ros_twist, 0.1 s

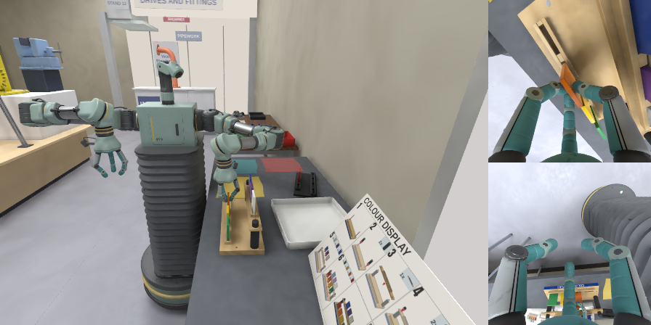R 401 -150 229, 0 1 -100, -79 61 0, 44, tips 0 -30 146, 26 15 147, -26 15 146. L 419 300 108, -2 6 -100, 0 100 6, 5, tips 0 14 146, 7 -5 144, -7 -5 144. Base. Camera 1294 307 617, -93 7 -37, 7 100 1

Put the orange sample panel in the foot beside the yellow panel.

right_twist: {linear: {x: 0.000, y: 0.000, z: 0.000}, angular: {x: 0.00, y: 0.00, z: 0.00}}
right_gripper: {position: 0.044}
right_thumb: {thumb_x: 0.000, thumb_y: 0.000, thumb_z: 0.000}
right_index: {index_x: 0.000, index_y: 0.000, index_z: 0.000}
right_middle: {middle_x: 0.000, middle_y: 0.000, middle_z: 0.000}
left_twist: {linear: {x: -0.002, y: 0.001, z: -0.019}, angular: {x: 0.00, y: 0.01, z: -0.04}}
left_gripper: {position: 0.000}
left_thumb: {thumb_x: 0.000, thumb_y: 0.000, thumb_z: 0.000}
left_index: {index_x: 0.000, index_y: 0.000, index_z: 0.000}
left_middle: {middle_x: 0.000, middle_y: 0.000, middle_z: 0.000}
cmd_vel: {linear: {x: 0.000, y: 0.000}, angular: {z: 0.00}}
